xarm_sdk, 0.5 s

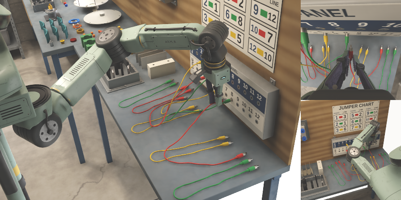R 774 -159 144, 13 9 -99, -6 -99 -10, 11. Base. Camera 177 -955 829, 34 75 -56, 88 -46 -9
arm.set_servo_cartesian([774.3, -159.4, 144.4, -174.1, -7.4, -4.1])
arm.set_gripper_position(75)
base.move(0.0, 0.0, 0.0)

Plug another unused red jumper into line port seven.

arm.set_servo_cartesian([803.3, -111.4, 123.0, -170.8, -7.0, -5.7])
arm.set_gripper_position(0)
base.move(0.2, 0.0, 0.0)
